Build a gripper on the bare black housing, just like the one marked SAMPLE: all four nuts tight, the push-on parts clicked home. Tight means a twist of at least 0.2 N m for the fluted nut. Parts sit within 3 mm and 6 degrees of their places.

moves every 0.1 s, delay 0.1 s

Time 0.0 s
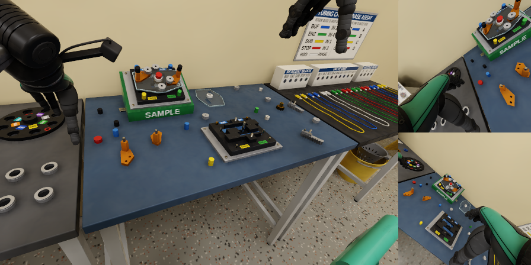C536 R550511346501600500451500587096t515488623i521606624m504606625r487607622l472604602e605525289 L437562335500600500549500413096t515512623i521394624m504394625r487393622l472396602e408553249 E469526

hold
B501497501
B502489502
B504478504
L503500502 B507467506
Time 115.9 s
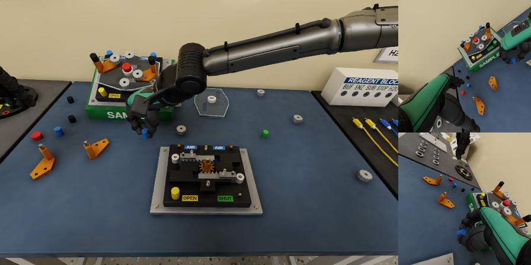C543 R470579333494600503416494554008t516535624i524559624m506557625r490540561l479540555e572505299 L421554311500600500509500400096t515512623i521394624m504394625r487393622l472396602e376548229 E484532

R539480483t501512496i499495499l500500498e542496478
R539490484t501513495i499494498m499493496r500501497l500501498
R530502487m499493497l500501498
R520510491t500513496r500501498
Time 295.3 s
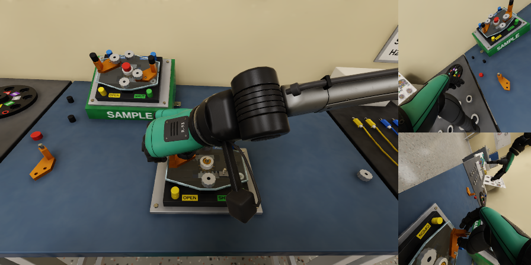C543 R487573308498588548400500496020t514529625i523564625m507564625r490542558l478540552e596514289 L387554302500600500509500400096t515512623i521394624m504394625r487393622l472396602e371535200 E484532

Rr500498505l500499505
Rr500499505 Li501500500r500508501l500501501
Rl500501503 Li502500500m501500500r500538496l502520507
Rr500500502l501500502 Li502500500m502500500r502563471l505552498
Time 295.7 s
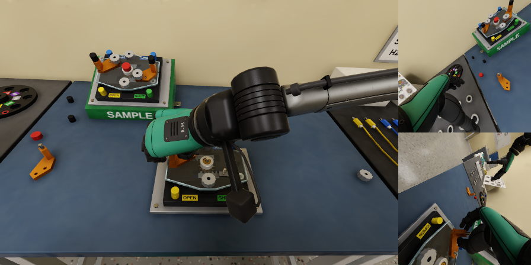C543 R487573308498588548400500496020t515529625i523565625m507564625r490540564l478539558e596514289 L387554302500600500509500400096t515512623i522395624m504394625r487399622l472397603e371535200 E484532

Rr500500501 Lm502500500r502553450l507562471
Rr500500501 Lr502525452l505540452
Lr501504474l502513464
Ll500500483
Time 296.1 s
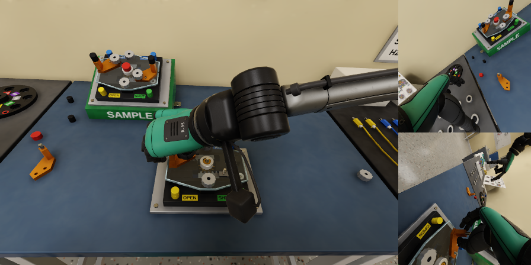C543 R487573308498588548400500496020t515529625i523565625m507564625r490540566l479539559e596514289 L387554302500600500509500400096t515512623i523394624m506394625r489460571l479462569e371535200 E484532

Lr500500498
R500495500 L504501502500502502500t500495501i500509501m500506500r500500498l500499497
R500488500 L510503505500506505500t500489501i500514501m500511500
R502476500e504489493 L520508511500513511500t500489501i501514501m500512500
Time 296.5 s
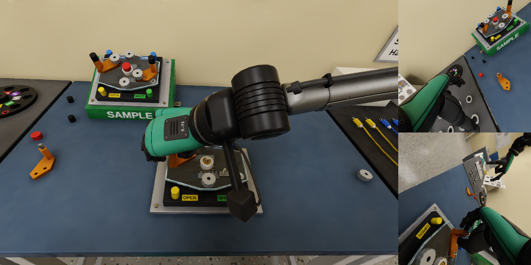C543 R487571309498588548400500496020t515529625i523565625m507564625r490540566l479539559e596513289 L388554302499600500507500400095t515509624i523400625m506397625r490460566l478461560e371536200 E484532

R505463501499501500500e507486489 L532513518502521518500t500487500i501511500m500512500
R513454504498503500500e513489484 L541518522504527523500t500488500i500511500m500512500l501500500
R523453507496505500500e519495480 L545522524507529525500t500488500i500510500m500512500
R534458510494507500500e524502476 L545526523509529523500t500487500i500511500m500512500
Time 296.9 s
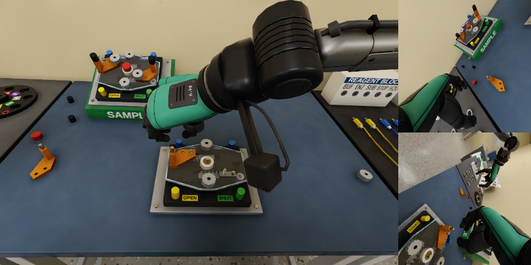C543 R491556310500588547400500499020t515529625i523565625m507564625r490540566l479539559e599509284 L400560310474596508476502403063t515493624i524417626m506413625r490460566l479461560e372544211 E484532

R542464513492509500500 L542530521510528521500t500489500i500512500m500512500
R546471515491510500500 L534532516510523517500t500490500i500511500m500512500
R549476516491511501500 L523530511508516511500t500491500i500506500m500505500
R551481516491511501500 L512526506505509505500t500498500i500503500m500505500
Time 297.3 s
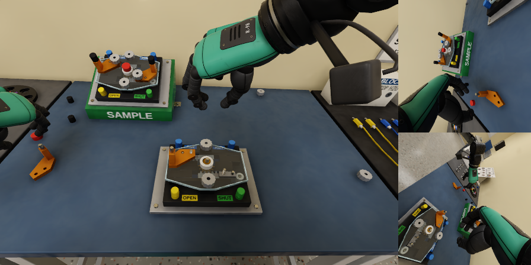C543 R508543315504593537401500511020t515529625i523565625m507564625r490540566l479539559e608513275 L415571319456583533443503418036t515480624i524430626m506428626r490460566l479461560e374552217 E484532

R553484516490512501500 L504519502t500497500m500503500
R554489517490512501500 L501512500i500502499m500502499
R555493518490512502500 Lt501488497i499506498m500505498r500500498l500500498
R555497518490513502500 L500501500500500500500t500498500i500501500m500501500r500499500l500500499
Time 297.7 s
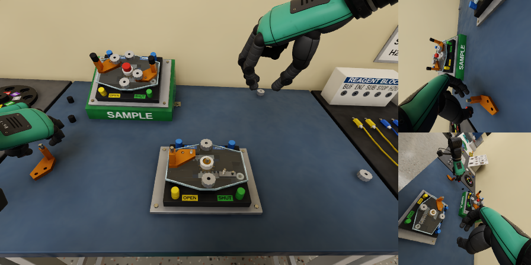C543 R529537321506597524404499527020t515529625i523565625m507564625r490540566l479539559e616521266 L417578320455581538439503421028t515476624i524433625m506432625r490460566l479461560e375555216 E484532

R555500518490513502500 Lt500493498i500503499m500504499r500500499l500500499
R555505518491512502500 Lt499504501i500497501m500498501r500500501l500500501
R555511518491512503500
R552518517492512503500 Li500497501
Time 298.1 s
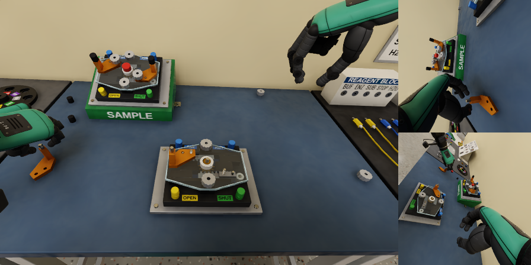C543 R551537327504599510410499543020t515529625i523565625m507564625r490540566l479539559e620528259 L417578320455581538439503421022t515471623i523434625m506434625r490460565l479461559e375555216 E484532

R547525515493511503500
R537529511494508503500e503516488 Le500501500
R524530507496505502500 Le499497500
R513526504498503501500
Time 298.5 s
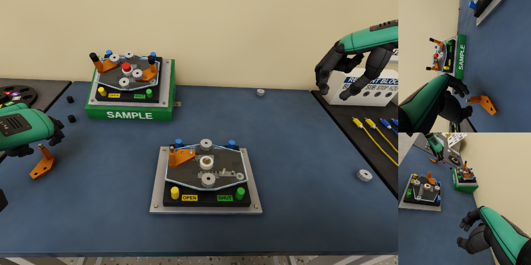C543 R568547332499600500416499555020t515529625i523565625m507564625r490540566l479539559e622534253 L417578320455581538439503421027t515474624i523433625m506432625r490460566l478461559e375555216 E484532

R506521502
R502512501
R500504500
hold
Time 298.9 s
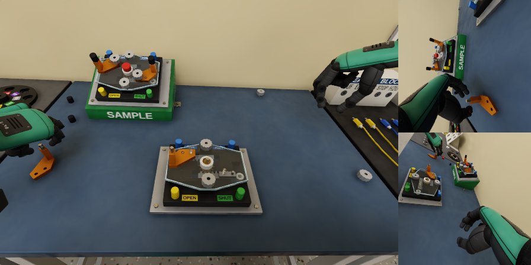C543 R571555333499600499418500557020t515529625i523565625m507564625r490540566l479539559e622537250 L417578320455581538439503421027t515474624i523433625m506432625r490460566l478461559e374554216 E484532

hold
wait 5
L499507500t500496500i500505500m500505500
L499515500
L499516499t500496500i500505500m500505500
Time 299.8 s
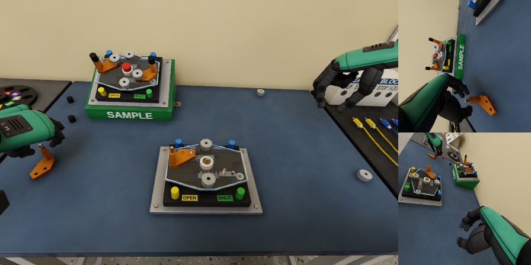C543 R571555333499600499418500557020t515529625i523565625m507564625r490540566l479539559e622537250 L417580320455581538439503421023t515472624i523435626m506434625r490460566l478461559e374555216 E484532

L500511500t500496500i500505500m500505500
Li500505500m500505500
L500502500t500497500i500506500m500505500
Lt500496500i500506500m500505500
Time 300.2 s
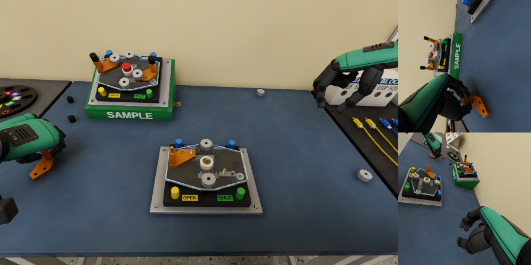C543 R571555333499600499418500557020t515529625i523565625m507564625r490540566l479539559e622537250 L417584320455581538439503421012t515468624i524441626m506441625r490460566l478461559e375556215 E484532

Lm500505500
Lt500499499i500502499m500501499
Lt501493498i499504498m500503498r500500499l501500499
L500499500t502486496i499506497m500505497r500500497l501500497
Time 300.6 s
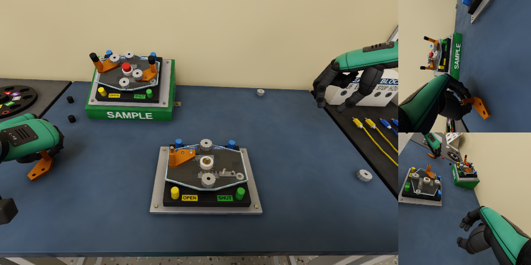C543 R571555333499600499418500557020t515529625i523565625m507564625r490540566l479539559e622537250 L417584320455581538439503421010t515468624i524444626m506443626r490460566l478461559e375556214 E484532

L501491500t502483495i498508497m500506497
L504481499501501500500r500500497l501500497
L516470498501504500500i498509497m499507497r500500497l501500498
L529464497500507500500l500500498
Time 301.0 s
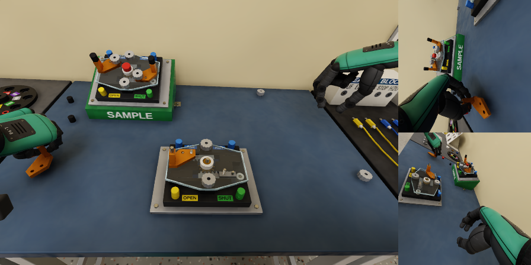C543 R571555333499600499418500557020t515529625i523565625m507564625r490540566l479539559e622537250 L418580320456581539438504422007t515466624i524444626m506444625r490460562l479461556e375555215 E484532

L542465496500510500500r500500497l500500498
L549470496500512500500
L554475495499513500500m500507497r500499497l500499498
L555478495499514500500
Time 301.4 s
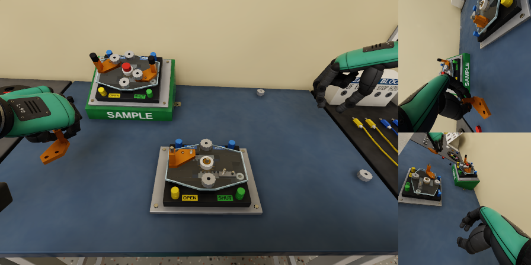C543 R571555333499600499418500557020t515529625i523565625m507564625r490540566l479539559e622537250 L435566318462581545427504432007t515466624i524444626m506444625r490460559l479461554e377556225 E484532

L557482494500514500500
L557485494500514499500r500499498l500499499
L558486494500514499500
L558488495500514499500e526497538
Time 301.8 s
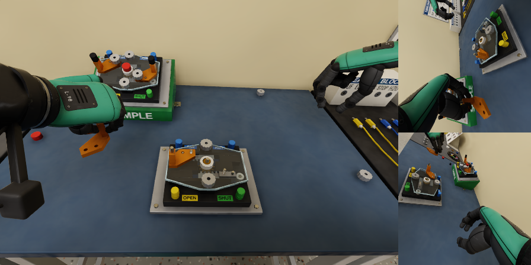C543 R571555333499600499418500557020t515529625i523565625m507564625r490540566l479539559e622537250 L459559316471581551415503447007t515466624i524445626m506444625r490459557l478459552e385559241 E484532

L558490495500515500500r499498499l500499499
L558492495500515500500
L558493494500515499500
L558495494500514499500
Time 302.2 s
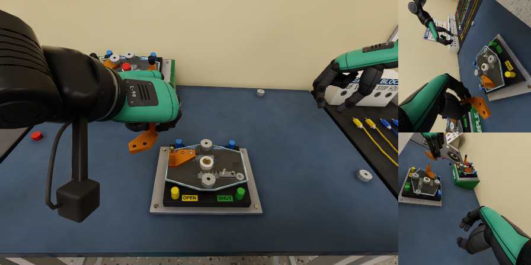C543 R571555333499600499418500557020t515529625i523565625m507564625r490540566l479539559e622537250 L483556313482581556406503466007t515466624i524445626m506444625r490457556l478458551e397558257 E484532

L559498495500515499500
L559500495500515500500
L557504495500514499500
L553509495501513499500
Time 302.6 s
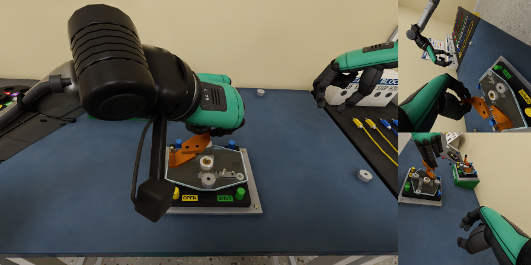C543 R571555333499600499418500557020t515529625i523565625m507564625r490540566l479539559e622537250 L508555311494581558401503486007t515466624i524445626m506444625r490457556l478458551e412556268 E484532

L542517496500511499500
L528522497500508499500
L513522499
L503517500
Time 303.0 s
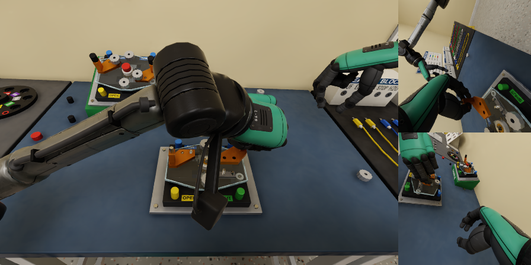C543 R571555333499600499418500557020t515529625i523565625m507564625r490540566l479539559e622537250 L524562309502581558400503499007t515466624i524445626m506444625r490457556l478458551e423558271 E484532

L499509500
hold
hold
hold
L501501500501501498500
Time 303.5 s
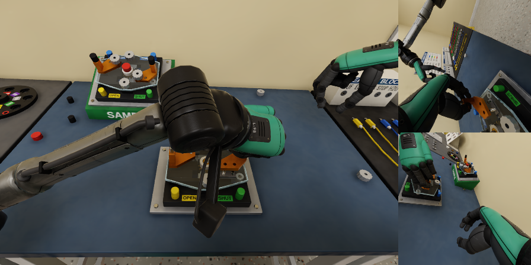C543 R571555333499600499418500557020t515529625i523565625m507564625r490540566l479539559e622537250 L524566309503581558400504499007t515466624i524445626m506444625r490457556l478458551e423561270 E484532

L501502500502502497500
L500503500
L500503499
L500504499
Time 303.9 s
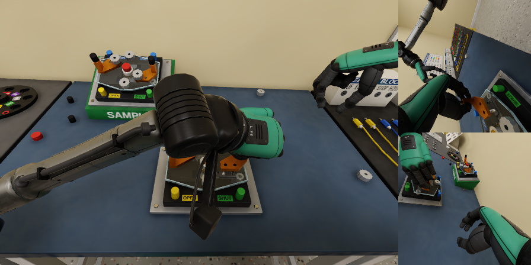C543 R571555333499600499418500557020t515529625i523565625m507564625r490540566l479539559e622537250 L524567310506580560400506501007t515466624i524445626m506444625r490457556l478458551e422562269 E484532

L500505499
L500505500
L500506500
L500506500
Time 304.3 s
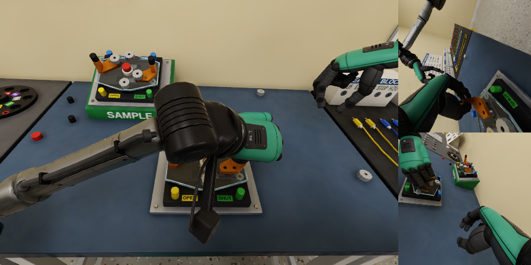C543 R571555333499600499418500557020t515529625i523565625m507564625r490540566l479539559e622537250 L524569309506580560400506501007t515466624i524445626m506444625r490457556l478458551e422563269 E484532

L500505500
hold
hold
hold
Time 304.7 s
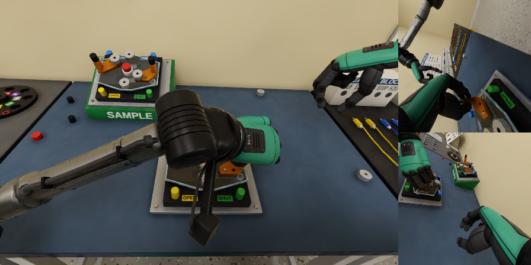C543 R571555333499600499418500557020t515529625i523565625m507564625r490540566l479539559e622537250 L524571310506580560400506501007t515466624i524445626m506444625r490457556l478458551e421564268 E484532

L500502500
L500504500
hold
hold
hold
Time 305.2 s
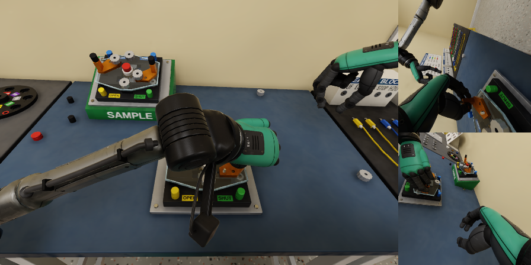C543 R571555333499600499418500557020t515529625i523565625m507564625r490540566l479539559e622537250 L524572310506580560400506501007t515466624i524445626m506444625r490457556l478458551e421565268 E484532

L500500500500499500500t501492498i499504499m500503499
Lt500499500i500501500m500501500
Lt500501500i500499500m500499500
Lt500502500i500498500m500498500
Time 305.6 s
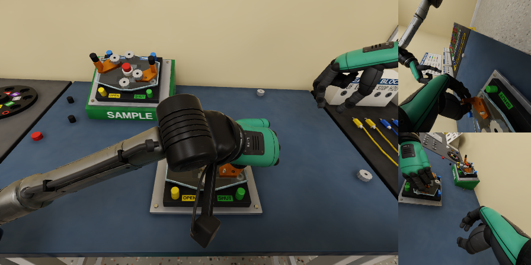C543 R571555333499600499418500557020t515529625i523565625m507564625r490540566l479539559e622537250 L524572310505580560400506500009t515467625i524444626m506443626r490457556l478458551e421565268 E484532

Li500498499m500498499
Lt500502500i500497500m500497500
Lt500505500i500493500m500494500r500502504l501502502
Lt500503500r500501504l500501503
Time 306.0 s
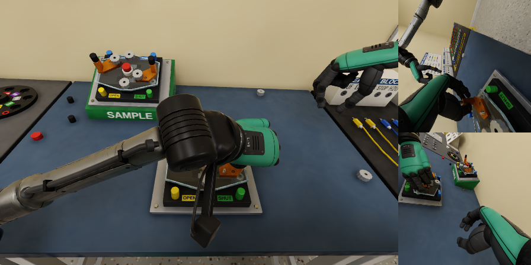C543 R571555333499600499418500557020t515529625i523565625m507564625r490540566l479539559e622537250 L524572310505580560400506500014t515470625i524441626m506440625r490457556l478458551e421565268 E484532

Lt500501500r500502507l501502506
Lr500500504l500500504
R503501497500498500500t500495500i500505500m500506500 L500495500r500500503l500500502
R509504493501495500500t500489500i500510500m500511500 L500488500r500500502l500500502
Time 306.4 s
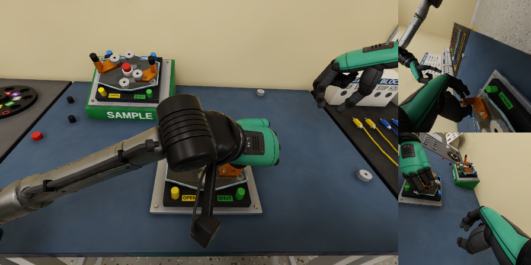C543 R571555333499600499417500556020t515529625i523565625m507564625r490540566l479539559e622537250 L524572310505580560400506500021t515472625i524435626m506436626r490459563l478460557e421565268 E484532

R519510486501491500500 L500476499500499499500r500500502
R530517478500485501500i500506500 L498463499r500500502
R538523472500481501500e501520477 L489456498498496500500l501500501
R542528470500479501500e499522479 L476457496495492501500r500501501
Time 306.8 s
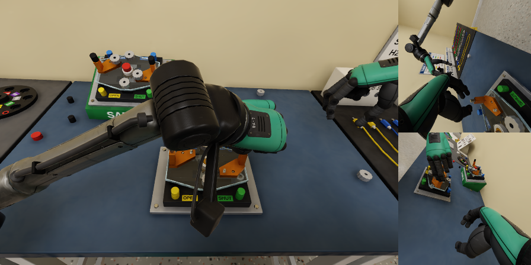C543 R580560326499600500410499543041t515519625i523575625m507575625r490540566l479539559e623541245 L524560309505580560400507499021t515472625i524435626m506436626r490459565l478460558e422561270 E484532

R541532470500479501500e499518480 L462465494492488500500e484479502
R537535472500480501500e498513482 L453473493491485500500r500501501l500501501e475480497
R529536477500484500500e498510485 L449481493490483499500e471486493
R520534485500489500500e499507490 L447486493490482499500e468486488
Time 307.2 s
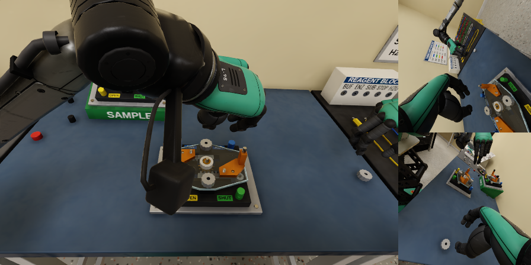C543 R596573315497600500401497516042t515518625i523575625m507575625r490540566l479539559e622549236 L507547307496586551402506481021t515472625i524435626m506436626r490460566l479461559e417553271 E484532

R512530492499494500500e499504494 L446491492489482498500e466490484
R505521497 L445494492489482498500
R501512499 L444497492490482497500
L444499493490482496500
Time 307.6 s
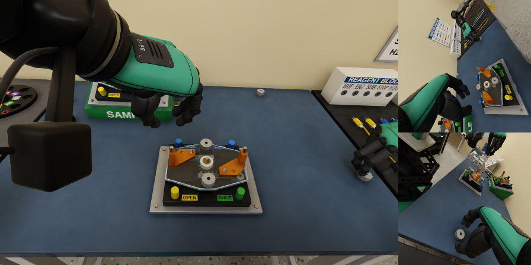C543 R600583312496600499400496508042t515518625i523575625m507575625r490540566l479539559e622551232 L485544303488593536410505457021t515472625i524435626m506436626r490460566l478461560e403549265 E484532

R499501500 L444502492490482496500
L444504492490481496500
L444507492491482495500
L445509492491482494500
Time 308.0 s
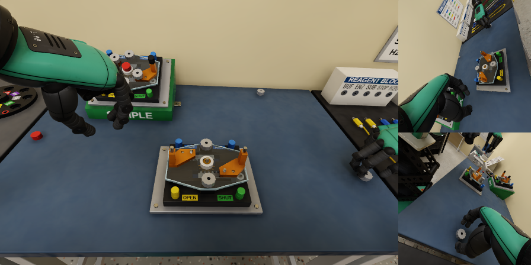C543 R600584312496600499400497508042t515518625i523575625m507575625r490540566l479539559e622551232 L463545300487597520424504435021t515472625i524435626m506436626r490460566l478461560e390551253 E484532

L445512492491482494500
L446515492492482494500
L448519493493484494500
L452524493494485494500
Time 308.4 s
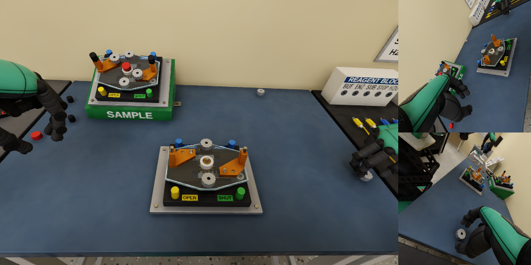C543 R600584312496600499400497509042t515518625i524575625m507575625r490540566l479539559e622551232 L441550296493600507443502418021t515472625i524435626m506436626r490460566l478461560e379553234 E484532

L461527494495488495500e490502451
L472527495497491497500e495502461
L483524497498495498500
L492518498
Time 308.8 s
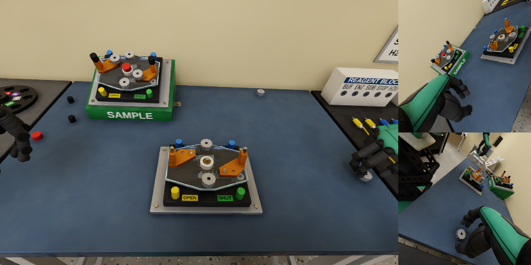C543 R600584312497600499400497509042t515518625i523575625m507575625r490540566l479539559e622551232 L426561294500600500456500410021t515472625i524435626m506436626r490460566l478461560e374554214 E484532

L497511499
L500505500
hold
hold
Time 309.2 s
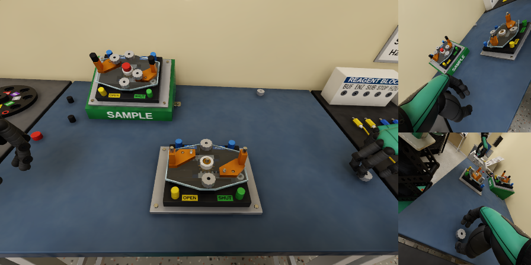C543 R600584312497600499400497509042t515518625i523575625m507575625r490540566l479539559e622551232 L425565294500600500457500410021t515472625i524435626m506436626r490460566l478461560e374554209 E484532

hold
R499504501501499499500t500507500i500495500m500495500 L500500500500499500500
R498508503501498499500t500513500i500489500m500489500
R498509502i500488500m500488500
R500507501t500505499i500498500m500498500
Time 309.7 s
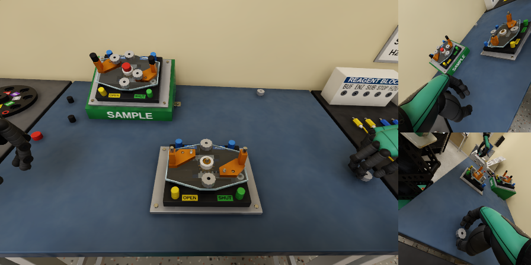C543 R599586312498600500400498507026t515527625i524568625m507568625r490540566l479539559e622550232 L425565294500600500458500409021t515472625i524435626m506436626r490460566l478461560e374554209 E484532

Rt501515495i499494498m499494497r500500498l500501498
Rt503528489i498489496m499488494r500500497l500500497
Rt504532486i498484494m499484493
Rt503530487r500500497l501500497
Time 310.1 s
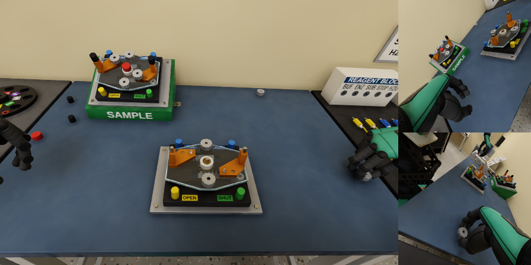C543 R600588313497600500400497507018t515532623i523566625m506566625r490540564l479539557e622550232 L425565294500600500458500409021t515472625i524435626m506436626r490460566l478461560e374554209 E484532

Ri498483494m500483493r500500497
Rl501501498
R499498500t504530487r500500497l500500498
R498492500t504530487i497485495m499484493l500500498
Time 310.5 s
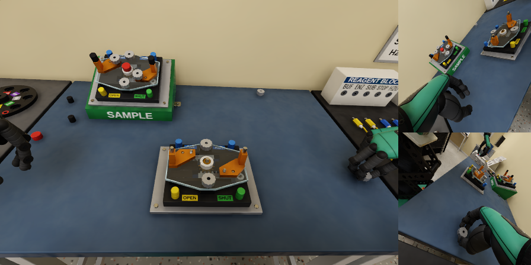C543 R600588313497600500400497507018t514532624i524564625m507565624r490540561l479540555e622550232 L425565294500600500458500409021t515472625i524435626m506436626r490460566l478461560e374554209 E484532

R495484500t504529488i497486496m498485494r500501497l500500498
R484475500t504527489i497487496l500501498
R471469500m499486494e500500506
R459469501500501500500t504525490m500487495r499501499l500501499
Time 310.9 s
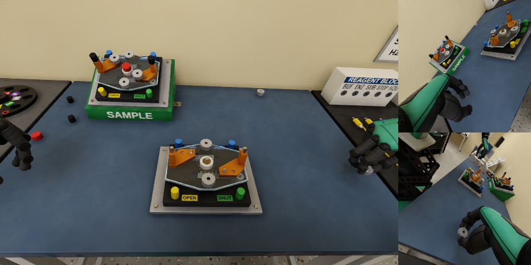C543 R595580313497600500400497507018t514532624i523565625m505565624r491541557l479540552e622549233 L425565294500600500458500409021t515472625i524435626m506436626r490460566l478461560e374554209 E484532

R452473501l500501499
R447478501t503524491i499487496m500488495r499501499
R446481501500501501500r500501499
R445483501500502501500i498488496l500501500e500489519
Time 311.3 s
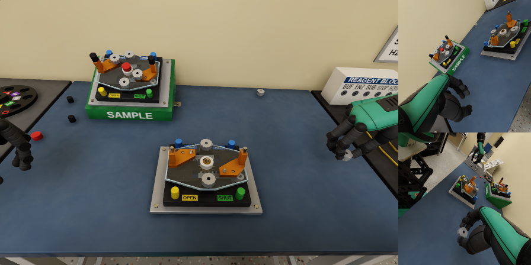C543 R575570313498600500400498508018t515532624i524565625m505565624r490542556l478541551e622547237 L425565294500600500458500409021t515472625i524435626m506436626r490460566l478461560e374554209 E484532

R445485501500502501500t503523491r500501499e499488522
R444487502e499484524
R444489501500501501500
R443490501500502501500t503525490i498487495
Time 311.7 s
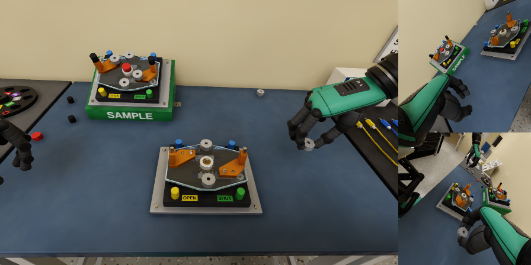C543 R553565314498600500401498510018t515532624i523565625m505565624r490543556l478542551e622541246 L425565294500600500458500409021t515472625i524435626m506436626r490460566l478461560e374554209 E484532

R443491501
R443493502500502501500
R443494502t503527489i498485495m501487494
R442496502m501486494
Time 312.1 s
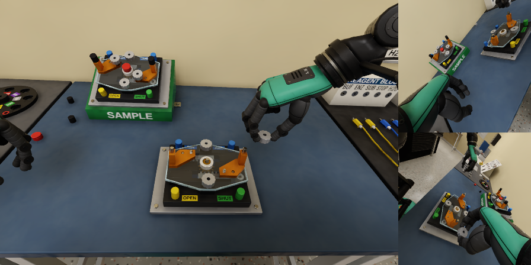C543 R530561314498600499401498512018t515532624i523565625m505565624r490543556l478542551e619530260 L425565294500600500458500409021t515472625i524435626m506436626r490460566l478461560e374554209 E484532

R442498502501501501500t503528488m500486494
R444502502501502501500e471470535
R448506502e469474532
R459513501500502501500e474483525
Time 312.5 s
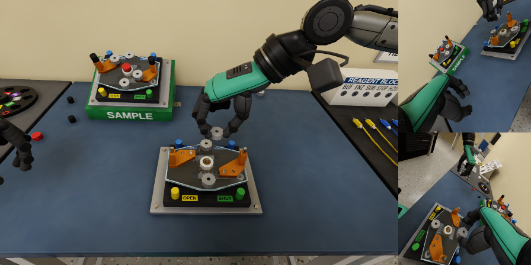C543 R507562315498600499401498514017t514532623i524565625m506565624r490543556l478542551e609517276 L425565294500600500458500409021t515472625i524435626m506436626r490460566l478461560e374554209 E484532

R473519501t504527489e482492517
R487518502e490497509
R496514502
R500508500501500501500
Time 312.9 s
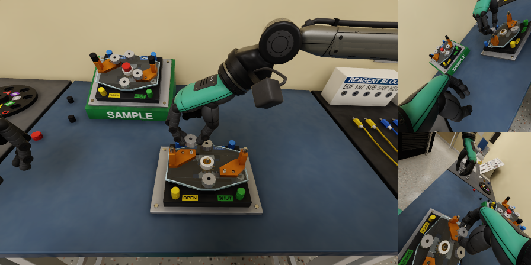C543 R497568315498600499401498515017t514532624i524564625m506565624r490543556l478542551e601512284 L425565294500600500458500409021t515472625i524435626m506436626r490460566l478461560e374554209 E484532

Rt503526490m500487495
hold
hold
R502502501500501501500
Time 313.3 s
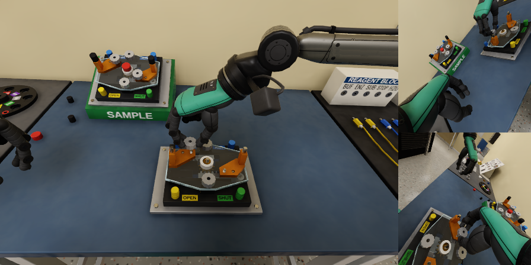C543 R497569315497600500401497515018t514532624i524564625m506565624r490543556l478542551e601512284 L425565294500600500458500409021t515472625i524435626m506436626r490460566l478461560e374554209 E484532

R503504501
R503505500t504525490i498487496
R501504500500500501500
R500506500
